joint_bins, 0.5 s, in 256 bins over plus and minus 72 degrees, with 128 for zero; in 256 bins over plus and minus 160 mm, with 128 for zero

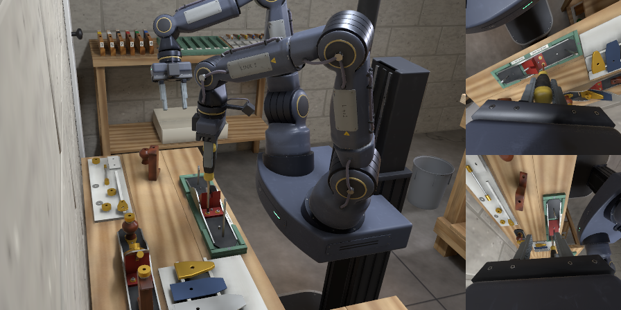R joints -33 12 -49 99 19 77 70, 403 -225 1094, 0 50 -87, -100 0 0, 46. L joints -33 22 4 104 -19 67 -162, 365 30 1051, 0 0 -100, 49 87 0, 29. Torso joints 527. Base. Camera 651 1018 1612, -29 -83 -47, -95 30 6

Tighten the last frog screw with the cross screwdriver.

128 128 128 128 128 128 128 106 122 127 120 127 132 129 175 1 128 128 128 128
